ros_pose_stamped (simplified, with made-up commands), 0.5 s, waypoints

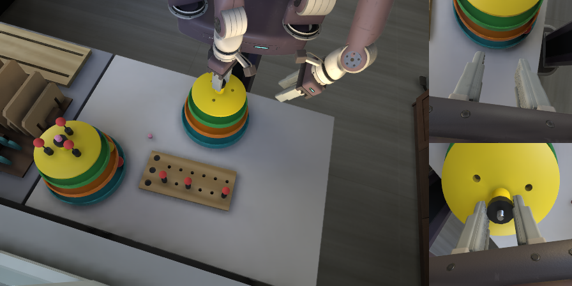R 307 -37 220, -1 -1 -100, 90 -44 -1, 33. L 317 147 245, -8 -53 -84, -99 14 0, 40. Base. Camera 837 -24 887, -44 0 -90, -16 98 8
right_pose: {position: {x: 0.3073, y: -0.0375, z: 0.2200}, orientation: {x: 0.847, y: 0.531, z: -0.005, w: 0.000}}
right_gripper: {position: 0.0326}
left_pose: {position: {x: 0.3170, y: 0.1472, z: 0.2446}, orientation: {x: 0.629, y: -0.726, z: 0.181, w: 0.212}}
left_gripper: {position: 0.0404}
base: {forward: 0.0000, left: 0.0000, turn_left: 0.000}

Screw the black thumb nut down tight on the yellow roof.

right_pose: {position: {x: 0.3068, y: -0.0383, z: 0.2202}, orientation: {x: 0.922, y: 0.386, z: -0.006, w: 0.000}}
right_gripper: {position: 0.0216}
left_pose: {position: {x: 0.3174, y: 0.1471, z: 0.2445}, orientation: {x: 0.629, y: -0.726, z: 0.181, w: 0.212}}
base: {forward: 0.0000, left: -0.0001, turn_left: 0.000}
